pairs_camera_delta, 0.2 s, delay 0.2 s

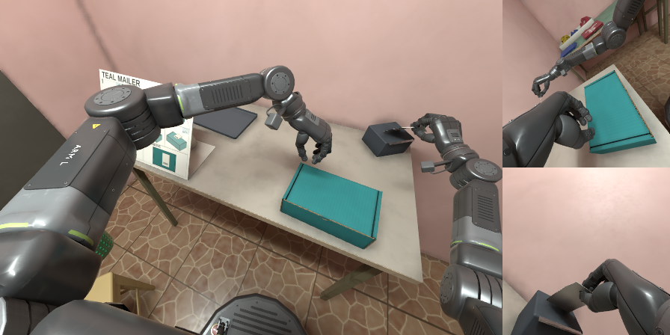R 545 -134 649, 0 -29 96, -1 -96 -29, 0, tips 15 42 124, 21 52 126, 4 54 125, -12 48 121, -27 49 109. L 162 -26 538, 8 66 74, -96 -15 24, 11, tips 15 -34 124, 21 -60 125, 4 -60 125, -13 -60 122, -27 -62 109. Base. Head 14 46. Camera 1360, -2 -65 -76

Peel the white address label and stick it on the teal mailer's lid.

R: position x=+0 y=-25 z=-36 rotation rx=+0.1 ry=+0.0 rz=+0.0 thumb thumb_x=+2 thumb_y=+13 thumb_z=-5 index index_x=+0 index_y=-11 index_z=-5 middle middle_x=+0 middle_y=-3 middle_z=-2 ring ring_x=+0 ring_y=+0 ring_z=+0 little little_x=+0 little_y=+0 little_z=+0 | L: position x=+0 y=+0 z=+0 thumb thumb_x=+0 thumb_y=+0 thumb_z=+0 index index_x=+0 index_y=+0 index_z=+0 middle middle_x=+0 middle_y=+1 middle_z=+0 ring ring_x=+0 ring_y=+0 ring_z=+0 little little_x=+0 little_y=-1 little_z=+0 | base forward=+0 left=+0 turn_left=+0.0 | head pan=-0.1 tilt=-0.2
